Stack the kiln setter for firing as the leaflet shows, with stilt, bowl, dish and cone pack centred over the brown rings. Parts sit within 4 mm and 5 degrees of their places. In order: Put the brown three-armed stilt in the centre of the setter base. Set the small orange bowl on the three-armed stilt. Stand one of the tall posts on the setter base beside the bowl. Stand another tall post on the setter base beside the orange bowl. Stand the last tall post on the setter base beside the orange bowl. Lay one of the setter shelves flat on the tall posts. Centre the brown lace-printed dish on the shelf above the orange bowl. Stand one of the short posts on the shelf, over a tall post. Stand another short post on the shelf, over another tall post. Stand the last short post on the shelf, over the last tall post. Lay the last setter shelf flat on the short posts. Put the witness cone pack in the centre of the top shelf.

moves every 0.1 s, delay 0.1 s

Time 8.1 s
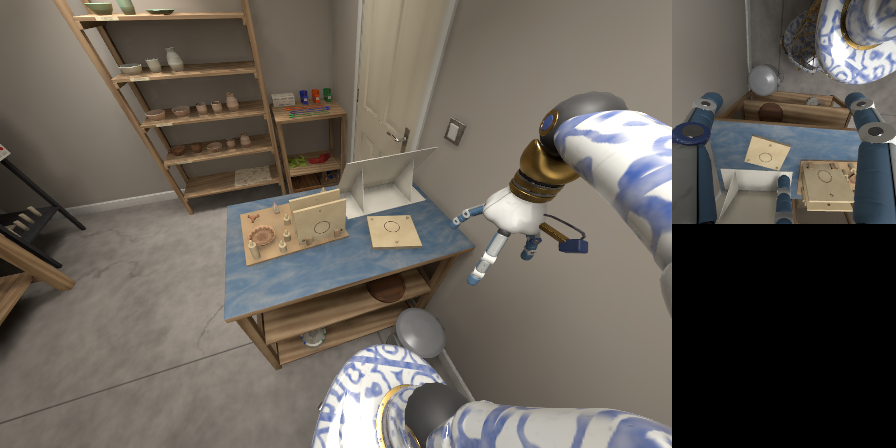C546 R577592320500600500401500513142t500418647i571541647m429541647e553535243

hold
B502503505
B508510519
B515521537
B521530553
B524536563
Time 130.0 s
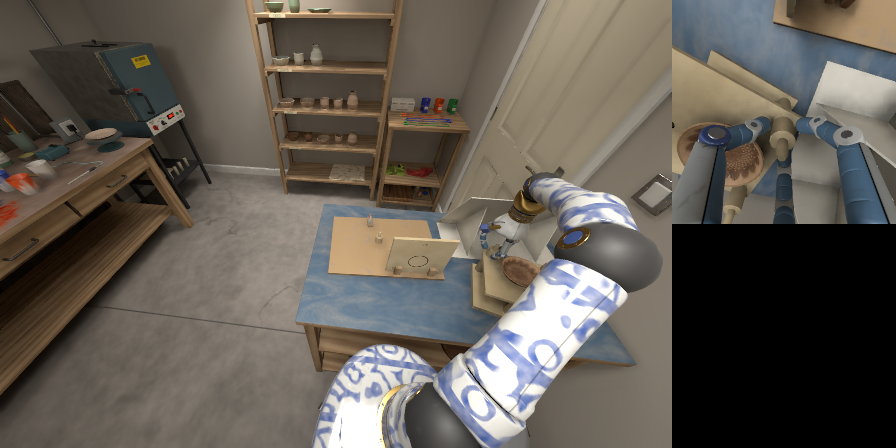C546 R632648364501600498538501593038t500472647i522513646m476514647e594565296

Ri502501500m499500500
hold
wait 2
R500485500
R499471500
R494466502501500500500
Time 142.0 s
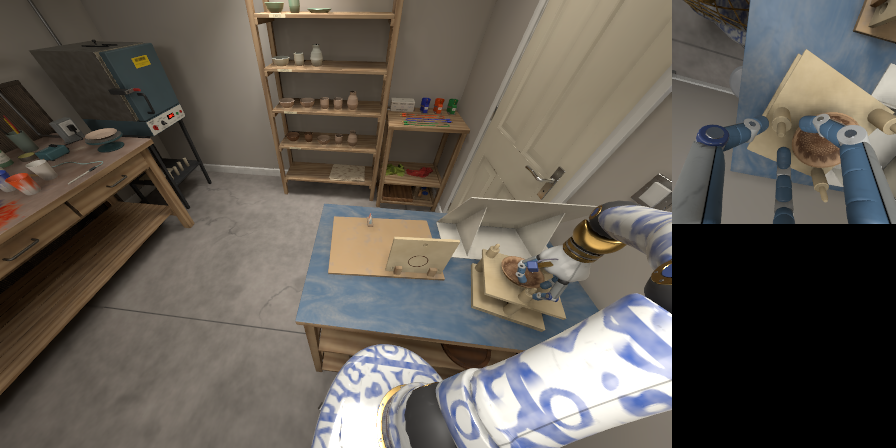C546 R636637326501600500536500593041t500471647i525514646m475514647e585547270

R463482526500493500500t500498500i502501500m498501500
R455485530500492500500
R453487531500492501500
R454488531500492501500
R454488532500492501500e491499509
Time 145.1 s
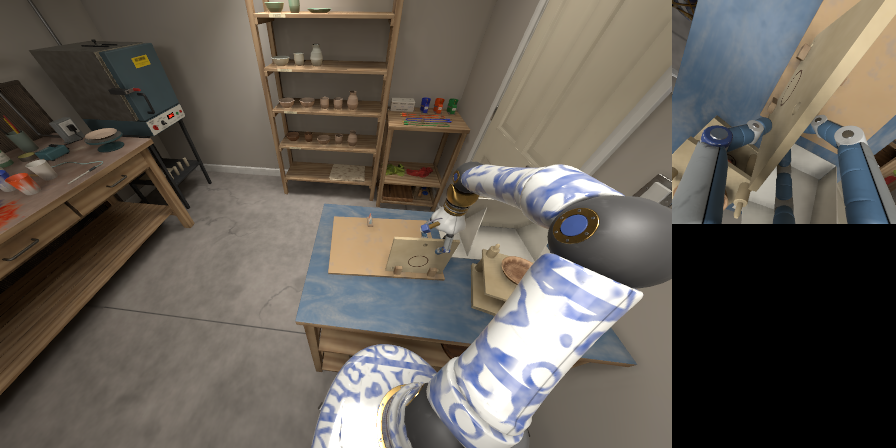C546 R582640363500600500506500600032t500477647i522513646m480512647e574547288

Rt500505500i496497500m505497500
Rt500505500i496497500m505497500
Rt500505500i496497500m505497500
Rt500505500i496498500m505497500
Rt500500499i496498500m501499499
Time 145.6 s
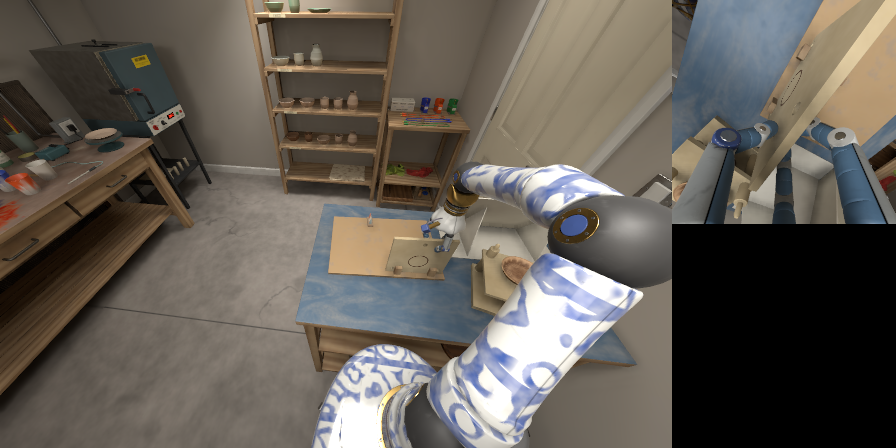C546 R582640363500600500506500600017t500484647i516509647m486508647e574547288

Rt500499499i495497500
Ri495497500
Ri495497500
Ri494496499
Ri494496499
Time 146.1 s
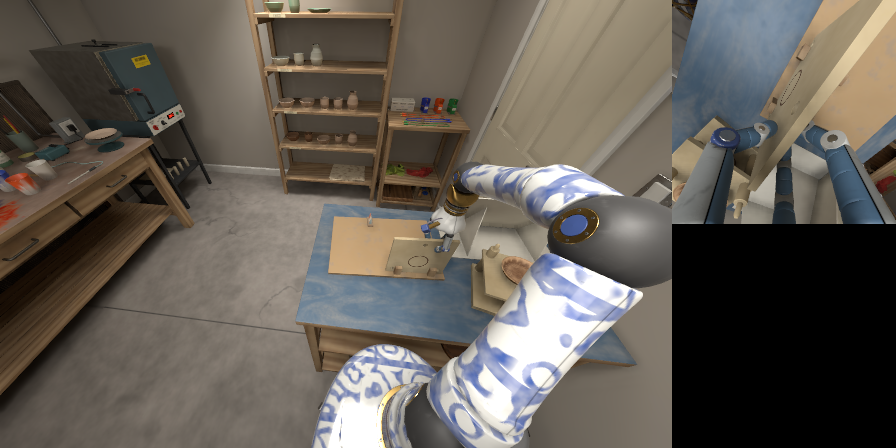C546 R582640363500600500506500600014t500483647i511507648m487507646e574547288

Ri494496499
Rt500512494i485490489m514492492
Rt500524486i473483475m527484479
Rt500531479i467479463m533481469
Ri469480467m530482471
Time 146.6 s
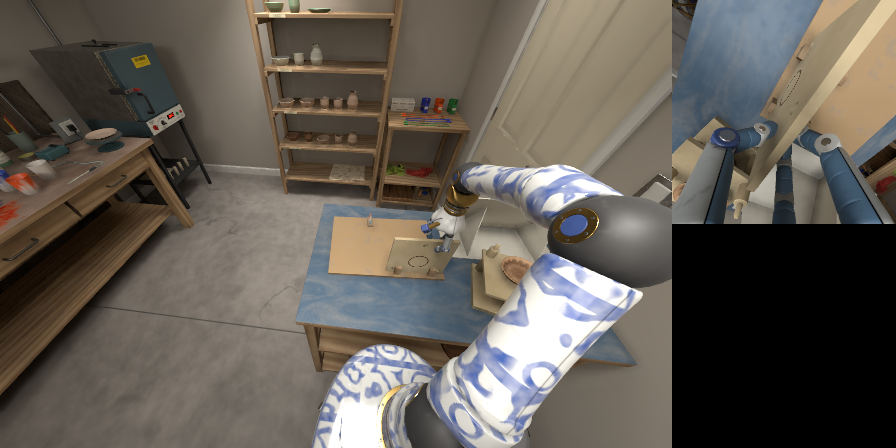C546 R582640363500600500506500600004t500484646i504504645m492505644e574547288

hold
Rt500529481i469479467m530482472
hold
hold
hold
R499498500
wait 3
R499485499
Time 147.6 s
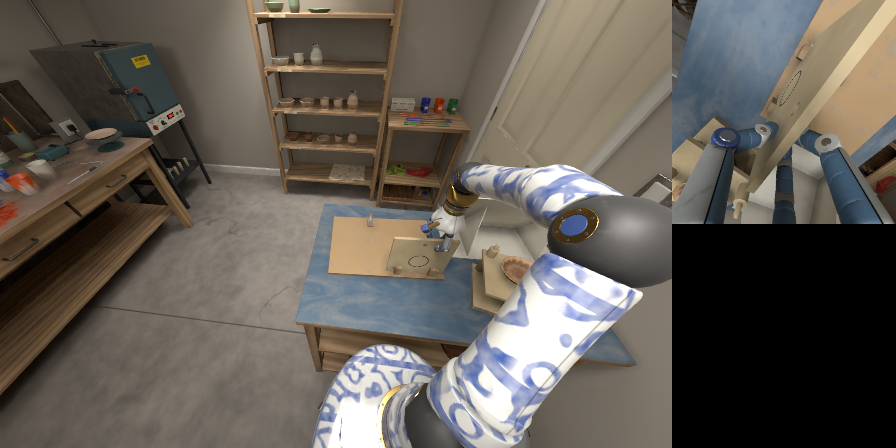C546 R582640363500600500506500600003t500485645i503505645m493505643e573547288

R499471499
R500463499
R501460500
R501462500
R500469500e500498496
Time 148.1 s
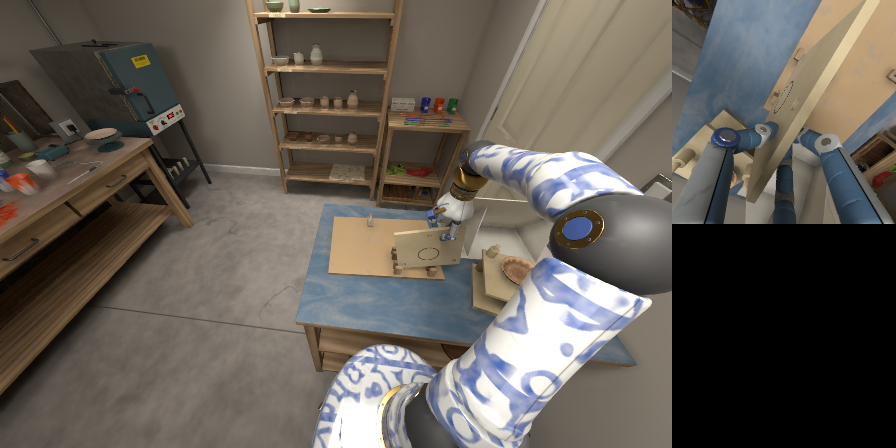C546 R582625363501600500506500600003t500485645i503505645m494505643e570544285

R500482500e502500498
hold
R500498500
hold
R501496500500500501500
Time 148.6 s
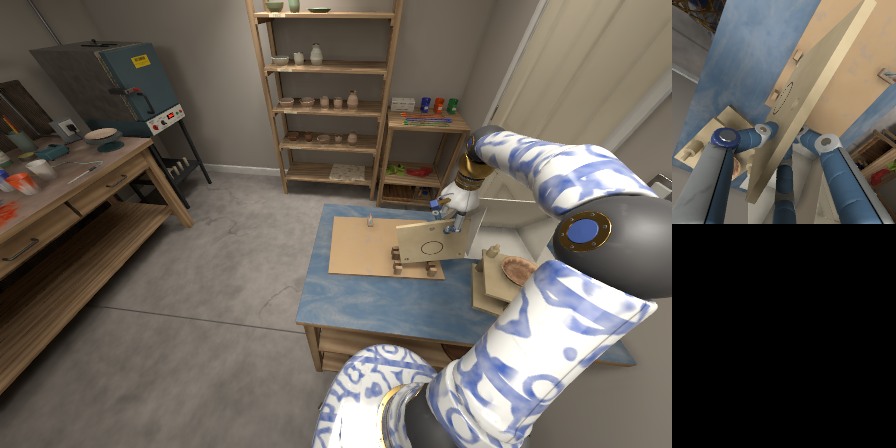C546 R582619363501600500506500600003t500485645i503505645m494505643e570543284

R509487506501498501500
R518476512504495500500
R528468516508493500500
R535464516512492500500
R539468510516494500500
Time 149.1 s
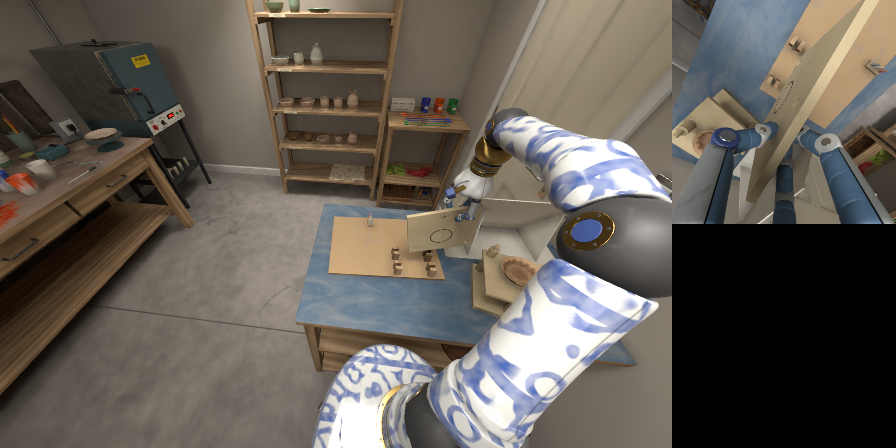C546 R590609369500600508499492600003t500485645i503504645m494505643e572544284

R538476503519496500500
R538483495520499500500
R538491489521502501500
R539498485521503501500
R540501481520504500500
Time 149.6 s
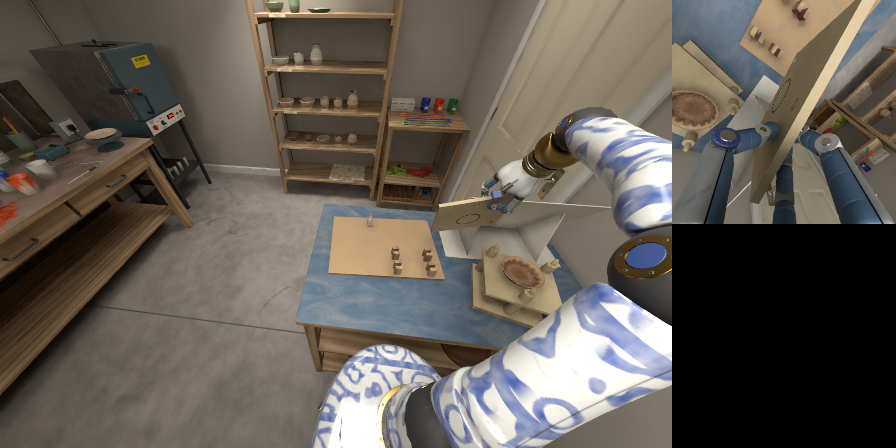C546 R610600369499591541495459591003t500485645i503504645m494505643e574542273

R540504478520505499500e500496468
R540507475519506499500
R539509473519506500500i468479466
R537511473520505499500
R533513472520504498500
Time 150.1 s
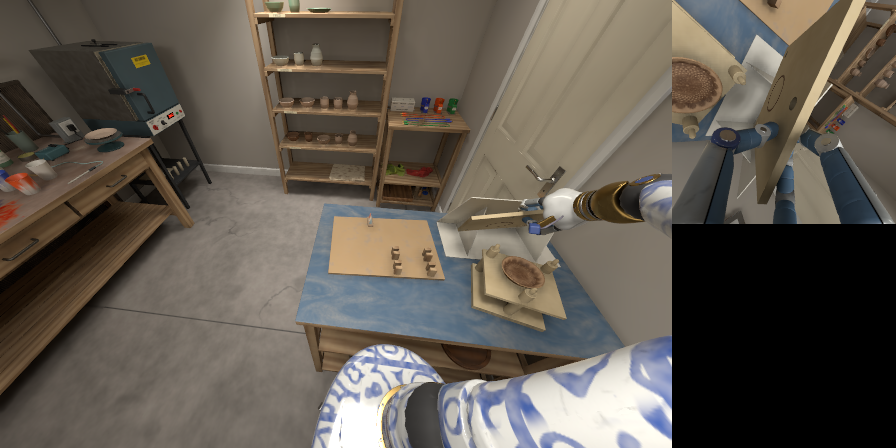C546 R631604358506572569501431572003t500485645i504505646m494506643e575540256

R530513471520503498500
R525513471520502498500i468479465
R521514472521502498500
R517515473521501498500t500528482
R513515473520500497500
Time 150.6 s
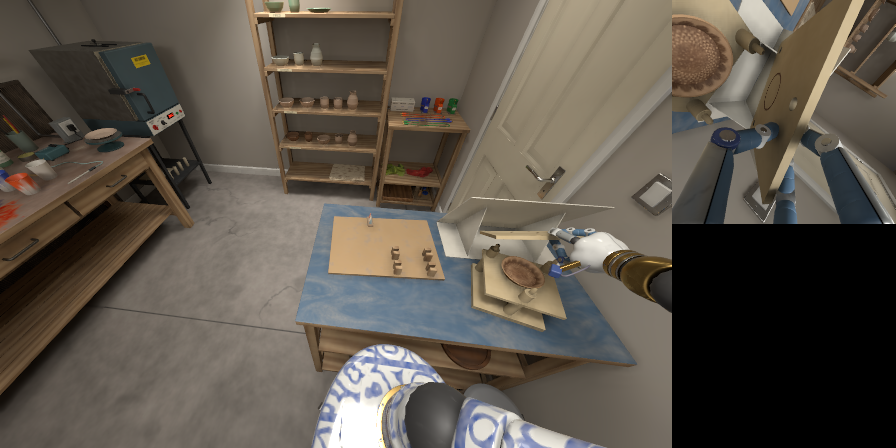C546 R645611344512543589501410543003t500486644i504505646m495506643e591554229

R509516474521500497500
R506516475521500497500
R503517475521499497500
R499517476521499498500m529480471
R496517477521499498500
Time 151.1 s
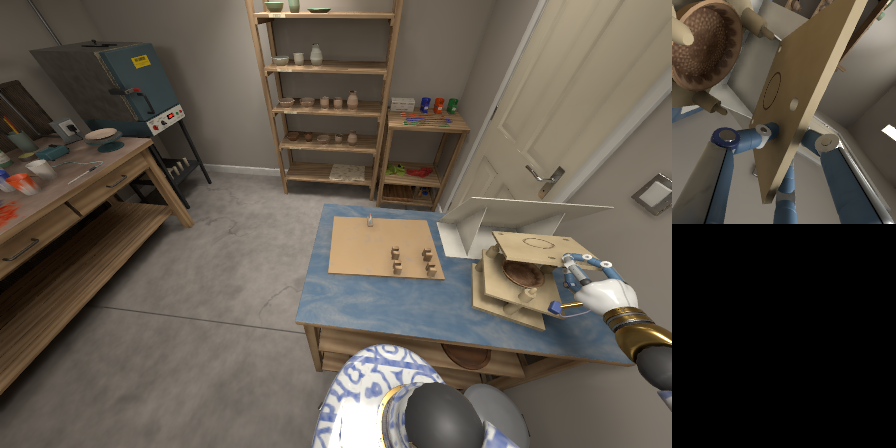C546 R649619331514509599495401510003t500486644i504505646m494507644e603596200

R494517479520499497500
R494515483517499498500
R495511488513499499500
R497505494508499499500t500527483
hold
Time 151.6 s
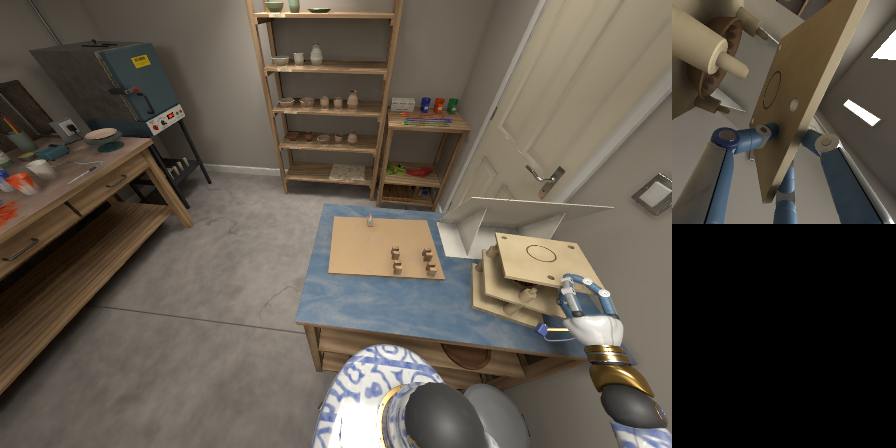C546 R647626322512481597491402482003t500486644i504505646m494507644e597633192

R499499500
hold
R499499500502500501500
R500498500
R500499500502500502500
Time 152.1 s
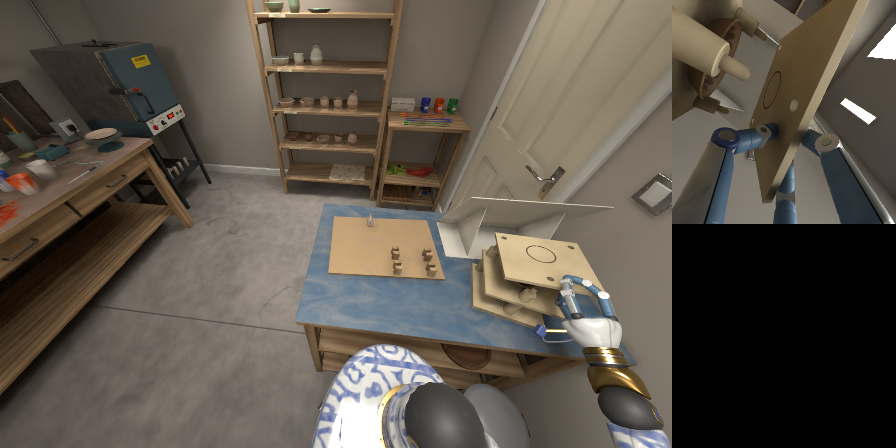C546 R646626322512480597491402481003t500486644i504505646m494507644e596636192

R500500501503501505500m529480470
R500502501503502508500
R499502501504502509500
R500505501503502508500
R500511501503501506500
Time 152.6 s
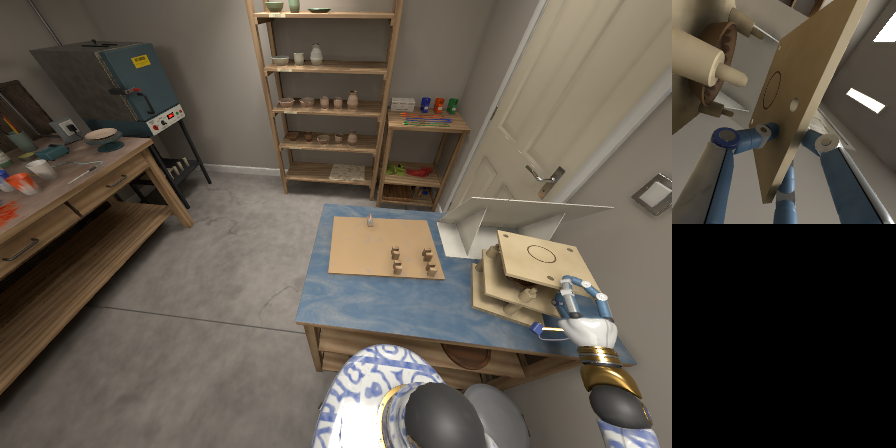C546 R647627322517479596501402478003t500486644i504505646m494507643e595639192

R500516501
R500518500
R499514500
R500506500
hold
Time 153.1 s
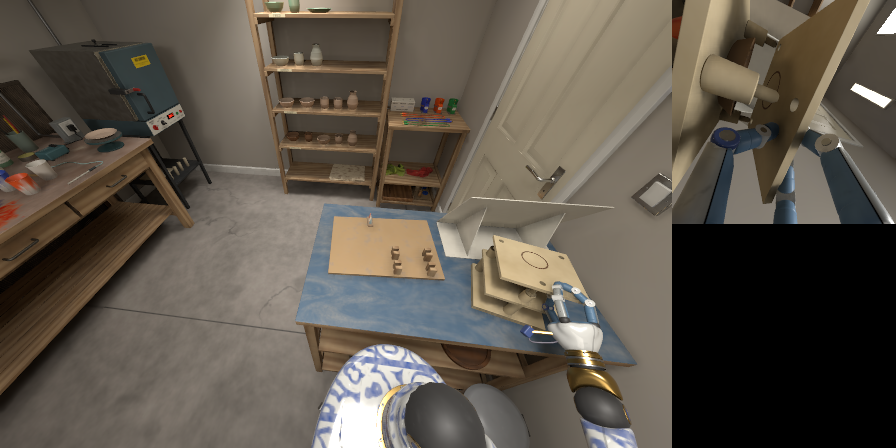C546 R647635322518478596504403477003t500486644i504505646m494507643e593645193

R500499500
hold
hold
R499500500501501500500
R499502501
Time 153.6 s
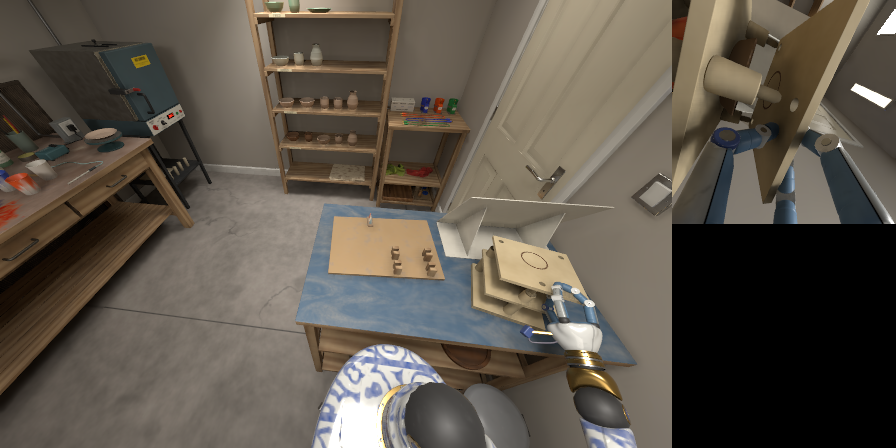C546 R647636322518479596504403478003t500486644i504505646m494507643e593645193

R499505501500501500500
R500506500498500501500
R500507500497500502500m529480469
R500506500497500501500
R500503500494500500500
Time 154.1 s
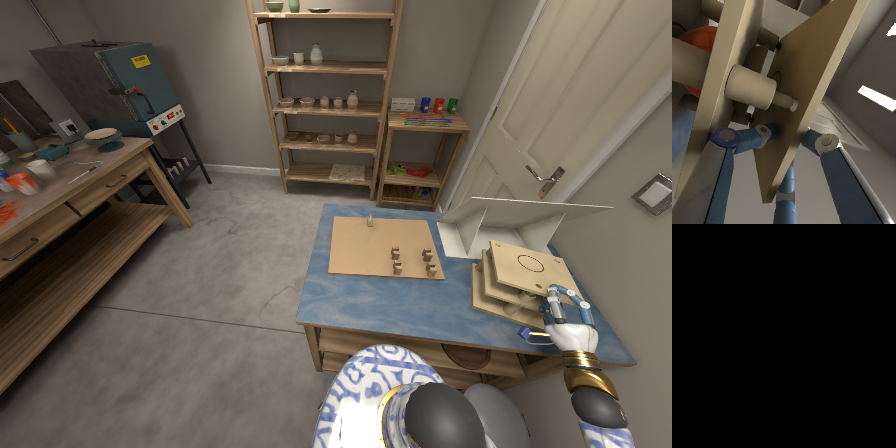C546 R647639323519484597505402482003t500486644i504505646m495507643e593644193

R499500500490500500500t500527484
R499498500486499500500m528480472
R500498501483499500500
R500499501482499501500t500528483
R500501501482499503500t500528482i469480466
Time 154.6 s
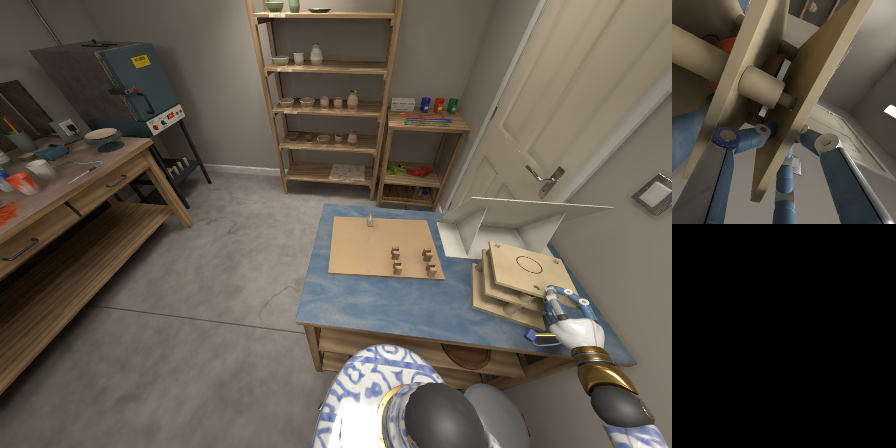C546 R647640323519507598505400506003t500485645i503504645m494504643e597624191

R500503501482499506500t500529481
R500503501483499507500
R500502501485500506500t500531480
R500501501489500504500i469481467
R500500500493500502500
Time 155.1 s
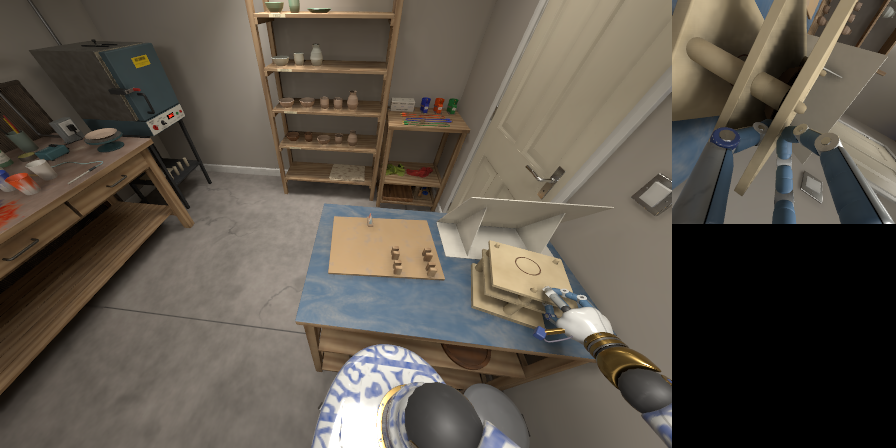C546 R647643323515536592514407534004t500481648i504503644m494503642e600590200

Rt500533478i469481468m528484474
R500501500
Rt500534478
R500500500
R500498500
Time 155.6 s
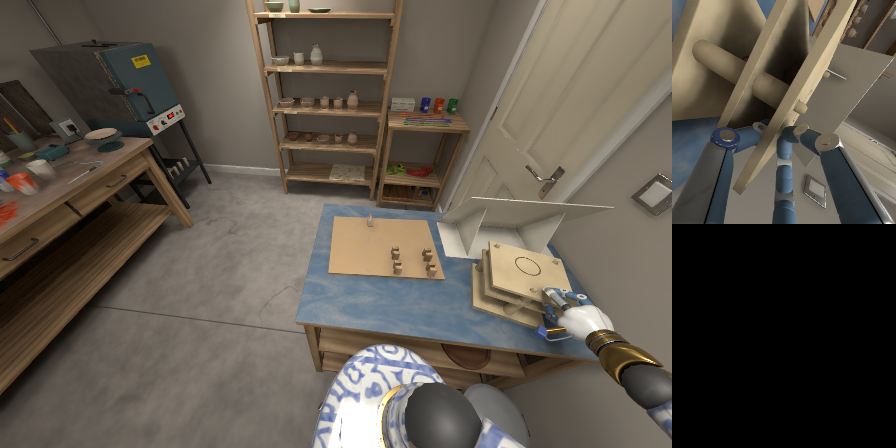C546 R647643323515538591514408536004t500481648i504503644m495504642e600585202

Rt500526485i475484478m522487482
R499499501t500510496i490494494m508495495
Rt500499500i500501500m500500501
Rt500499500i501501500m499501500
R500499500t500499499i501502499m499501500
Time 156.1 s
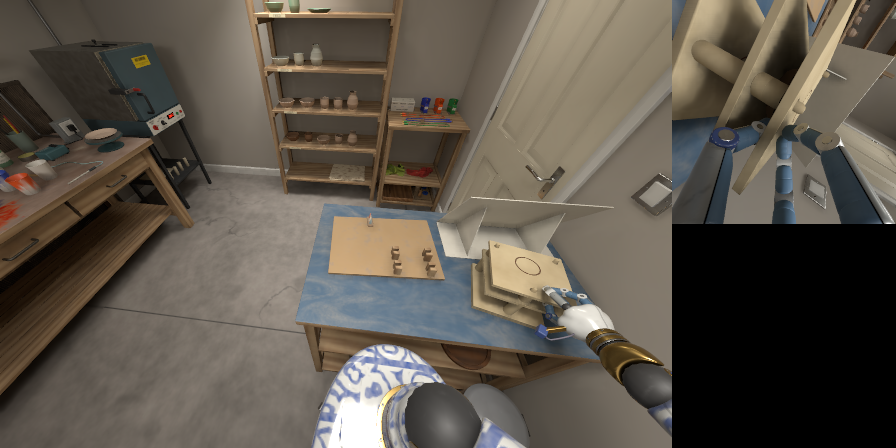C546 R647642323515539591515408537008t500478648i506503645m493504643e600584203

Rt500500499m498502499
Rt500498499i505504500m495504501
Rt500496498i512507501m491505502
Rt500497498i512506502m491505503
Rt500499499m493504503
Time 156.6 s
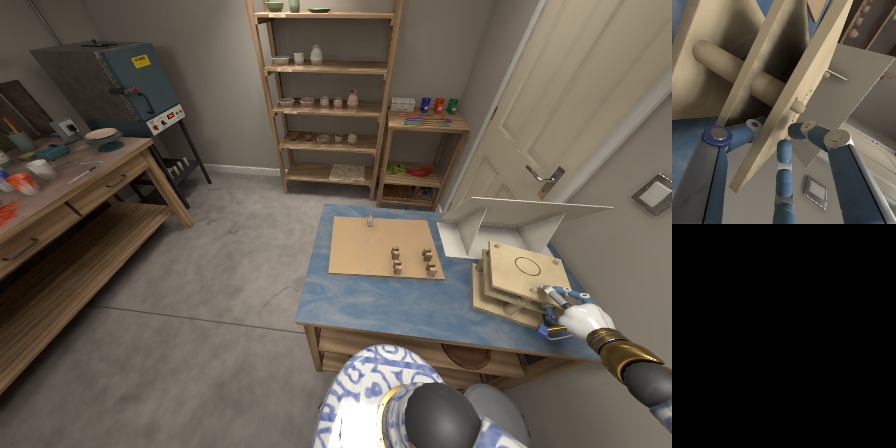C546 R647642323515540591515409538023t500473647i513509645m486508644e600583204

R499500499t500502500i504502501m495503502
R497500492t500504500i502501500
R494500485
R491499480i501500500
R491499479t500502500
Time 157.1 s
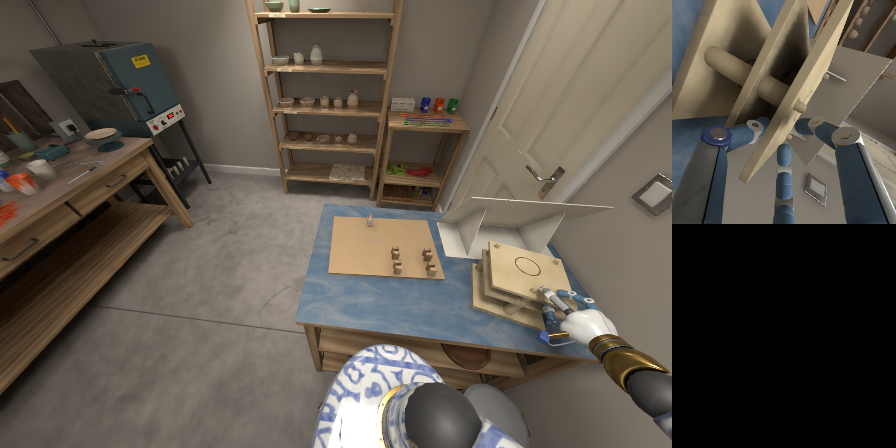C546 R645642319515540591515409538031t500475647i520512646m480512646e597583201

R492499480
R493500484
R496500491
hold
hold
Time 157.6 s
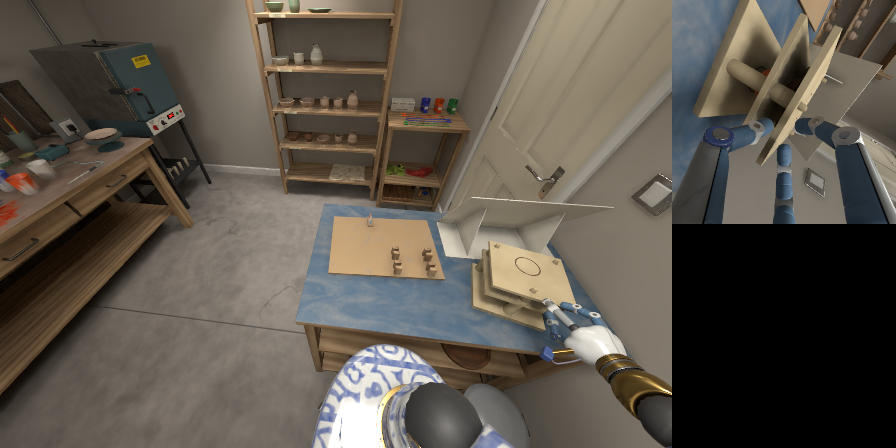C546 R642642311515540591515409538030t500477647i520512646m480512646e590581196

hold
R500500500
hold
R500501500
R501501500
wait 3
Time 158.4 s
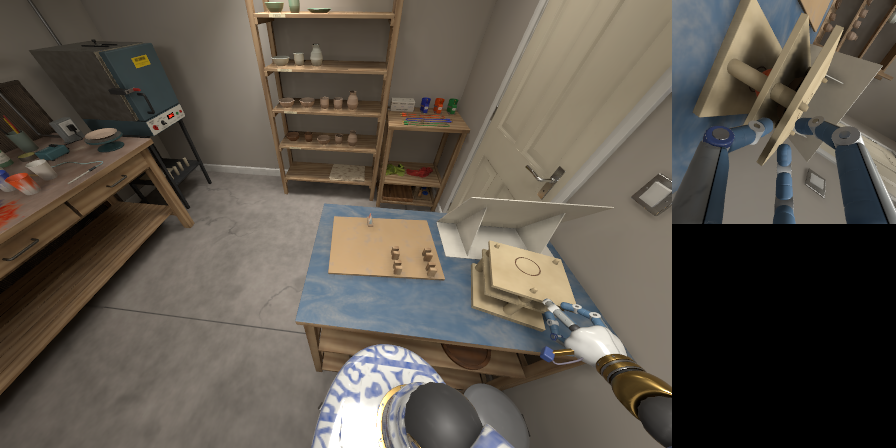C546 R642642311515540591515409538030t500477647i520512646m480512646e590581196

R497488509500496499500t500494500i505503500m495503500
R495475519499492499500t500491500i508504500m492504500e504475520
R491465528498488499500i507504500e505466530
R486461533498485499500e505465535
R481462536497484499500
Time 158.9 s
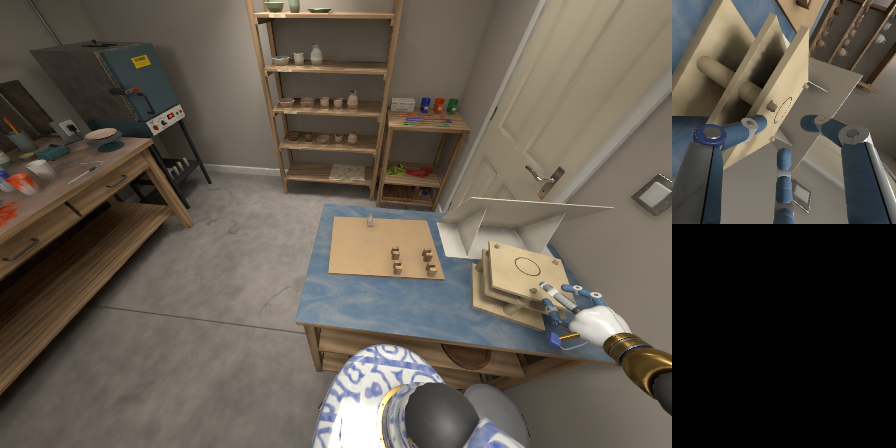C546 R639632320504542591509409541046t500469647i527515646m473515646e592573203

R477464538496484500500
R472469539494484501500
R468473540492484502500
R466478540489484503500
R464482540487485503500
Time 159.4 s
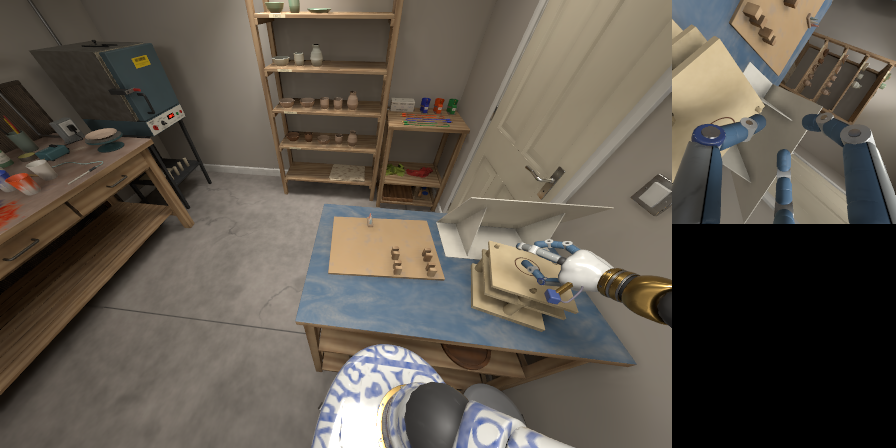C546 R624616340477551583497415552048t500468647i528516646m472516646e592557225

R463487538486488503500
R461491537485490503500
R462494537483491503500
R463498538482493503500
R464502539482496502500
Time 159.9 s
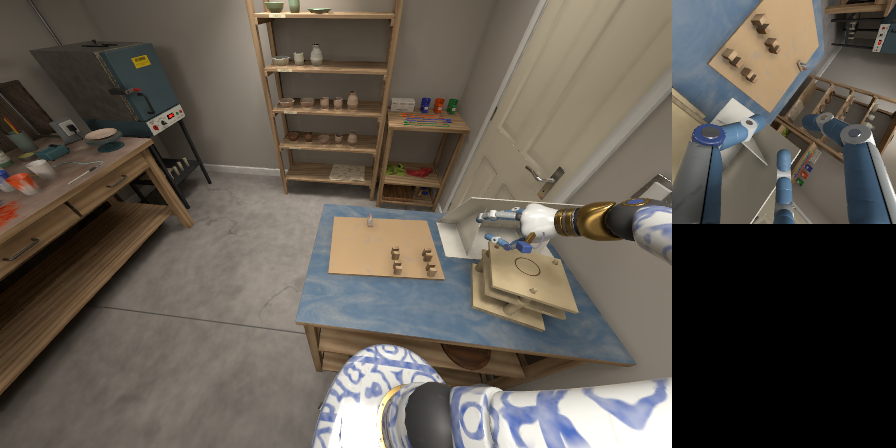C546 R605611359459570559489432573048t500468647i528516646m472516646e590548251

R464506540481498502500
R465512541481500501500
R466517543482502500500
R466522542483504499500
R466525542484505498500
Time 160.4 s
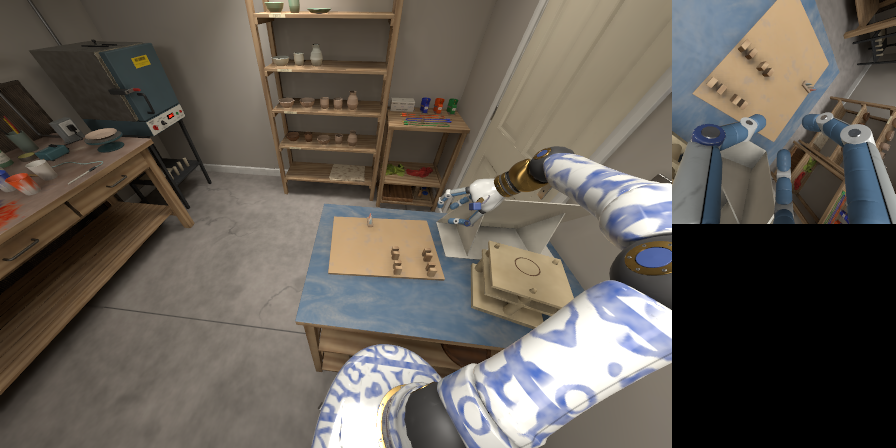C546 R587617379457584532490460591048t500468647i528516646m472516646e590552279

R468529540486505497500
R468532538487506495500
R468533535489506494500
R467534533491505493500
R466535532493505491500
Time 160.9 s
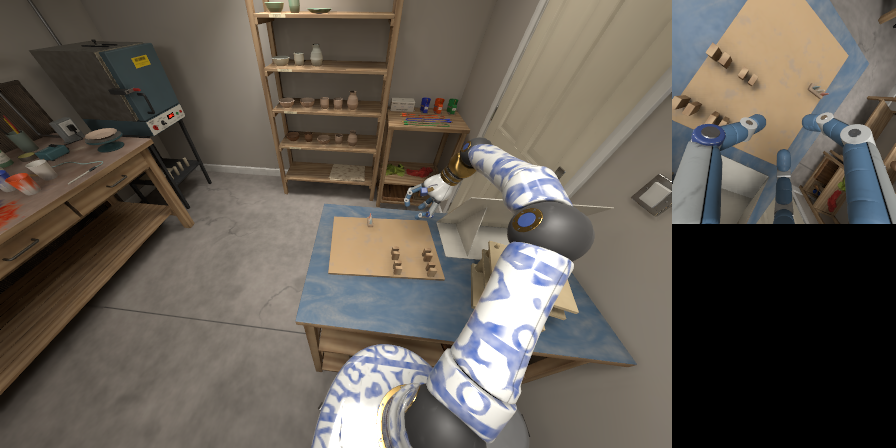C546 R571633398465593514497484599048t500468647i528516646m472516646e582565308

R465535531495505490500
R463534529497504489500
R461532528498503488500
R458531527500502487500
R458528525502502487500
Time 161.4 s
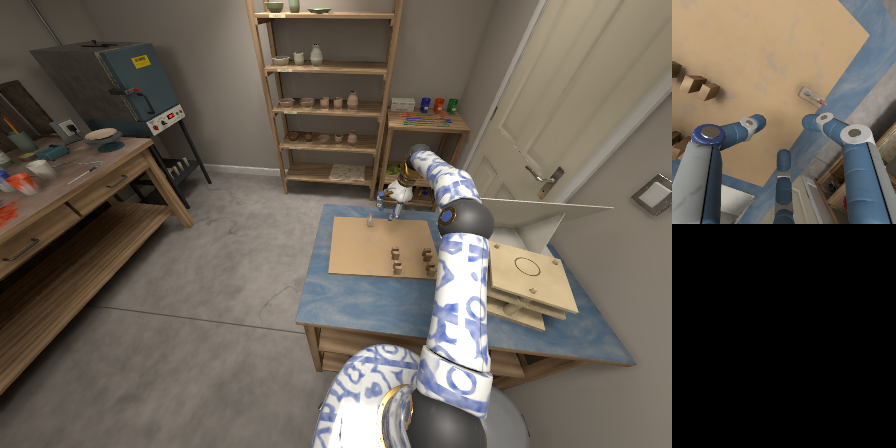C546 R552651414485599507502493600048t500468647i528516646m472516646e564580327

R465521519503501489500
R473515514503500491500
R485508508
hold
hold
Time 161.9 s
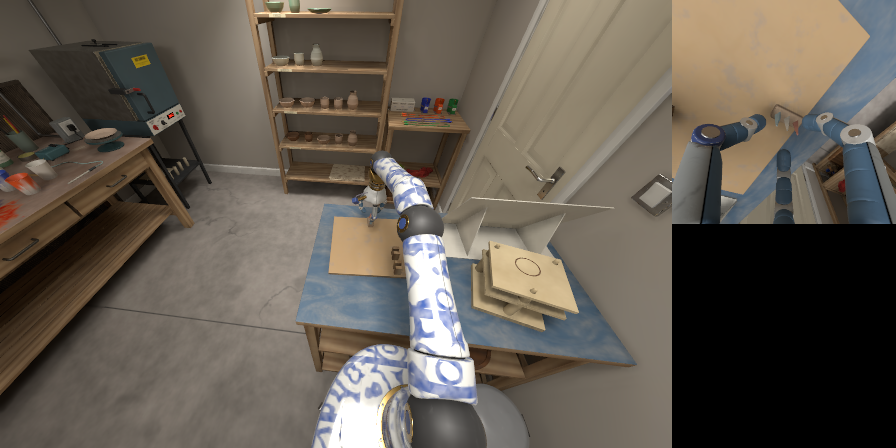C546 R539659422500599510502490599048t500468647i528516646m472516646e547590335

hold
R502510501500499500500
R503520502
R503526502
R501526501
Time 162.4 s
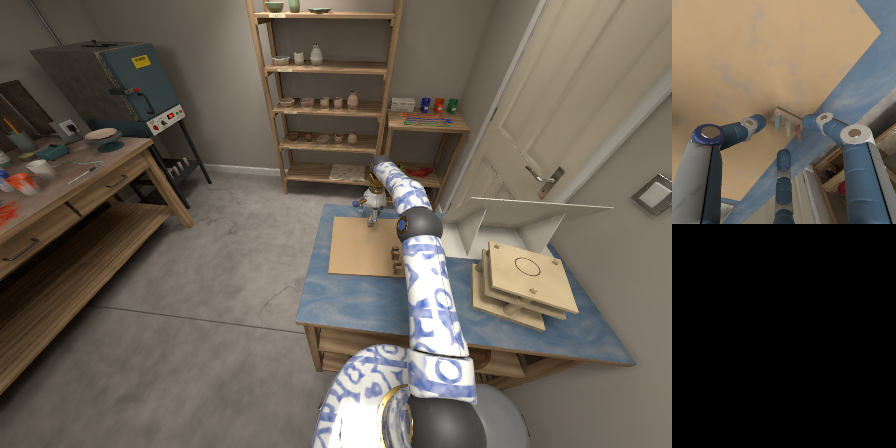C546 R540665422500599510501490599048t500468647i528516646m472516646e547592335

R501522500
R500517500
R500509500
hold
hold
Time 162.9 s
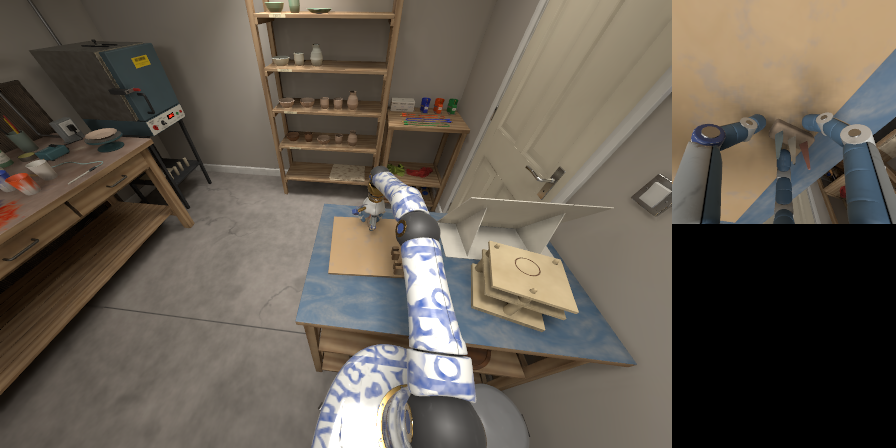C546 R540674422500599510501490599048t500468647i528516646m472516646e548596337

R500500500t500505500i496498500m504498500
hold
Rt500505500i496498500m504498500
Rt500505500i496498500m504498500
Rt500505500i496498500m504498500
Rt500505500i496498500m504498500
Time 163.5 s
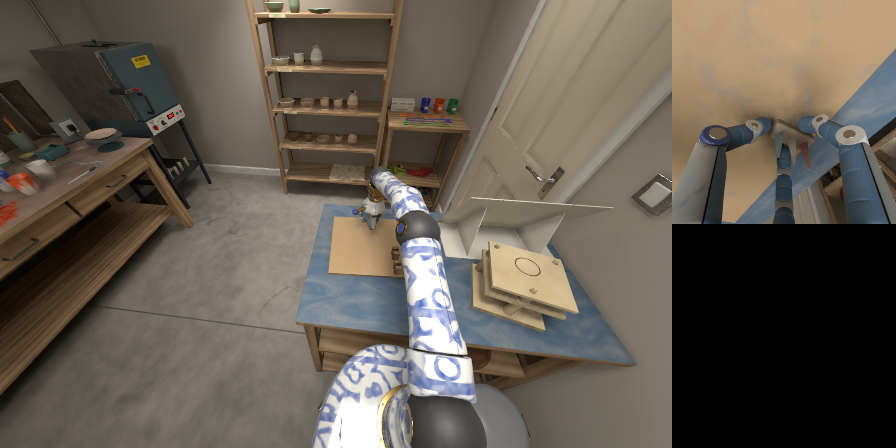C546 R540674422500599510501490599035t500475647i523513646m477513646e548596337

Rt500505500i496497500m504498500
Rt500505500i496497500m504498500
Rt500505500i496497500m504498500
Rt500502499i497499499m502499499
Rt500507497i491495496m509495496
